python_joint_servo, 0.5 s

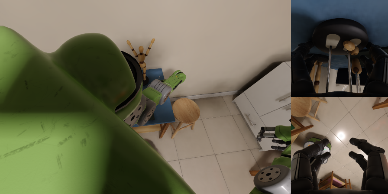R joints 1 28 52 17 137 121 -152, 644 -209 964, 1 -2 -100, 34 -94 2, 46, tips 19 -31 146, 18 31 146, -18 31 146, -18 -31 146. L joints 18 27 23 18 0 -104 66, 453 458 764, -41 43 -81, -72 -69 0, 114, tips 18 66 146, 18 -64 146, -18 -61 147, -18 61 147. Torso joints 762. Base. Head 55 60. Camera 73 55 1592, 29 41 -86, 82 -57 0
right.servo_j([0.013, 0.496, 0.914, 0.304, 2.399, 2.108, -2.660])
right.gripper.move(0.046)
right.move_thumb(0.019, -0.031, 0.146)
right.move_index(0.018, 0.031, 0.146)
right.move_middle(-0.018, 0.031, 0.146)
right.move_ring(-0.018, -0.031, 0.146)
left.servo_j([0.315, 0.470, 0.401, 0.314, 0.008, -1.811, 1.148])
left.gripper.move(0.114)
left.move_thumb(0.018, 0.066, 0.146)
left.move_index(0.018, -0.064, 0.146)
left.move_middle(-0.018, -0.061, 0.147)
left.move_ring(-0.018, 0.061, 0.147)
torso.move(0.762)
base.move(0.000, 0.000, 0.000)
head.move(0.960, 1.042)

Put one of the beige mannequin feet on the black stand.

right.servo_j([0.012, 0.497, 0.913, 0.304, 2.399, 2.108, -2.660])
right.move_thumb(0.019, -0.031, 0.145)
left.servo_j([0.316, 0.477, 0.393, 0.310, 0.008, -1.810, 1.147])
left.move_thumb(0.018, 0.068, 0.147)
left.move_index(0.018, -0.062, 0.146)
left.move_middle(-0.018, -0.052, 0.147)
left.move_ring(-0.018, 0.052, 0.147)
head.move(0.958, 1.042)
